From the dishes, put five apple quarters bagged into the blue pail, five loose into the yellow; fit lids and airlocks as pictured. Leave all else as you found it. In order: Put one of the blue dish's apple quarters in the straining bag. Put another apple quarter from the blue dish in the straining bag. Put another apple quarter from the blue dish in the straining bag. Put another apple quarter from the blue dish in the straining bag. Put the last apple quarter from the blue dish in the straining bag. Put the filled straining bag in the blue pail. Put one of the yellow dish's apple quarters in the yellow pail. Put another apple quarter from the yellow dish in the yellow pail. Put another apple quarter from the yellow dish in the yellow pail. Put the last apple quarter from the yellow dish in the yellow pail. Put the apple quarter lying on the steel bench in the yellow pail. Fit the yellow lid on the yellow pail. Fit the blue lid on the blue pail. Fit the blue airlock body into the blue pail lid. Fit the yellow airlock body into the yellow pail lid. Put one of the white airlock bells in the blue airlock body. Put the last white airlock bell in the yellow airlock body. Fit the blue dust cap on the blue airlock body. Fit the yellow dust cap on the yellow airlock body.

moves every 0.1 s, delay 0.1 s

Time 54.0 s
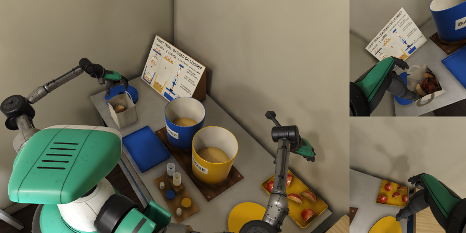C549 R606705378500600500595500531096t515488623i521606624m504606625r487607622l472604602e551667291 L426728490500600500418500443090t512507624i522405625m504399626r490460566l479461559e345689420

Li501484495m500483496
Li501484493m500483495
Li501486494m500488496
Li501490495m500491497
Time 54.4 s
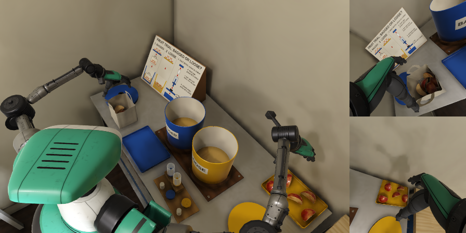C549 R606705378500600500595500531096t515488623i521606624m504606625r487607622l472604602e551667291 L426728490500600500418500443096t510524617i523384618m504379621r490460566l479461559e345689420

Li500495498m500494499
Li500495497m500495499
Lm500495499
hold
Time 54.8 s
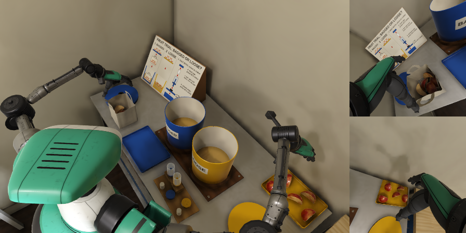C549 R606705378500600500595500531096t515488623i521606624m504606625r487607622l472604602e551667291 L426728490500600500418500443096t510525617i523375614m504371619r490460566l479461559e345689420

L499501499
L494508495
L490517492499501500500
L494527495
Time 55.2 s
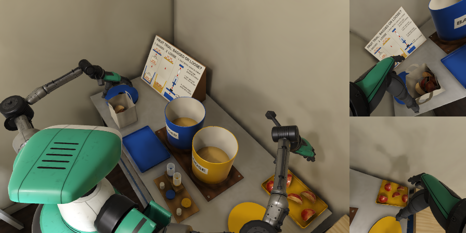C549 R607705378500600500595500531096t515488623i521606624m504606625r487607622l472604602e551667291 L425730489500600500417500443096t510525617i524374613m504368618r490460566l479461559e344690419

L501534500
R500500500 L507537504
L509535506
L507532504
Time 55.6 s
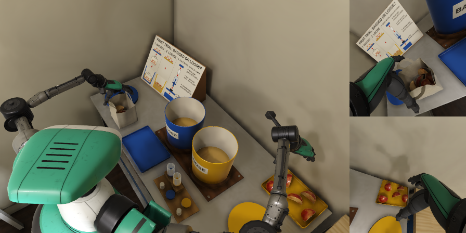C549 R606705378500600500595500531096t515488623i521606624m504606625r487607622l472604602e551667291 L426744489500600499417500444096t510525617i524374613m504368618r490460566l479461559e344692419

L503527501
L500515499
L499505499
hold
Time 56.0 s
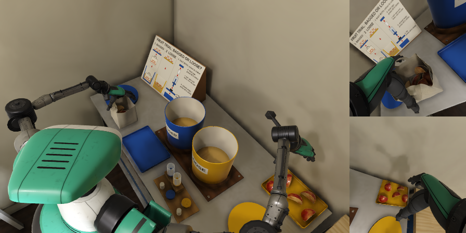C549 R606705378500600500595500531096t515488623i521606624m504606625r487607622l472604602e551667291 L427753490500600499417500444096t510526617i524374613m504368618r490460566l479461559e346694420

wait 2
Lt501489505i499506504m500513506
Lt503479507i498515508m499517507
Lt504476508i499516508m499517507
Lt505468507i501516507m498518505
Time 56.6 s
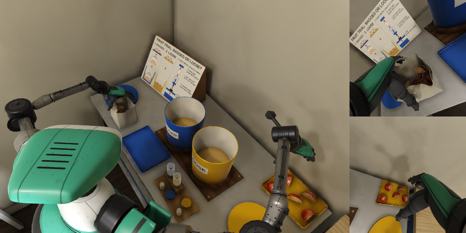C549 R606705378500600500595500531096t515488623i521606624m504606625r487607622l472604602e551667291 L427753489500600500417500444096t511517621i523379617m504378623r490460566l479461559e346694420

Lt503470505i502517505m498518504
Lt502476502i501517504m499518503
Lt502479498i500516503m500518501
Lt503483497i500513502m501518500
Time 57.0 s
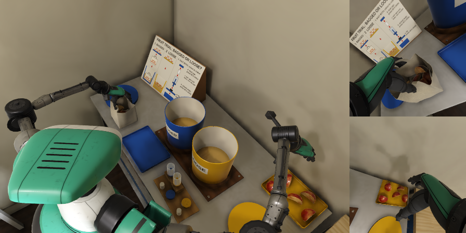C549 R606705378500600500595500531096t515488623i521606624m504606625r487607622l472604602e551667291 L427753490500600500417500444066t515482628i524402625m502400629r490460566l479461559e346694420

Lt502486497i499512502m501517499
Li499512501m501515499
Li499512501m501514499
Li499513500m500513499
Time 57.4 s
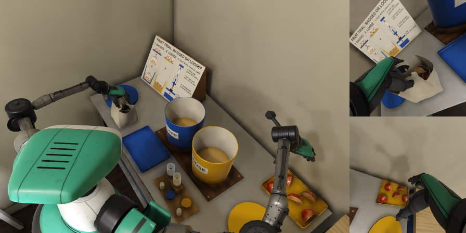C549 R606705378500600500595500531096t515488623i521606624m504606625r487607622l472604602e551667291 L427753490500600500417500444031t518465625i523418627m503421629r490460566l479461559e346694420

Li499512499m500513498
Lt498501500i500512499m501511498
Lt497497500i502514498m503508498
Lt498496500m503508499
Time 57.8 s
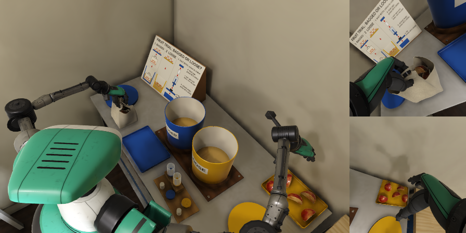C549 R606705378500600500595500531096t515488623i521606624m504606625r487607622l472604602e551667291 L427753490500600500417500444014t517464625i522433627m504437627r490460566l479461559e346694420

Li501510499m502507499
Lt500495499i500507499m500506499
Lt500493499i500506499m500506499
Li500506499m500506499
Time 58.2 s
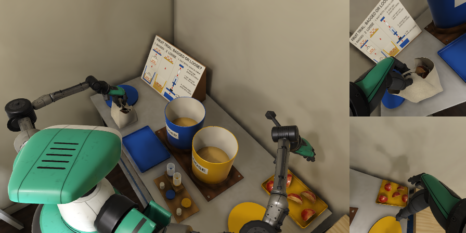C549 R606705378500600500595500531096t515488623i521606624m504606625r487607622l472604602e551667291 L427753490500600500417500444000t515461625i524445626m506445626r490460566l479461559e346694420

Li500506499
Lt500498499i499506499m500507499
Lt500493498i498503499m499504498
Lt501485494i497506497m499507496r500499498l500500498
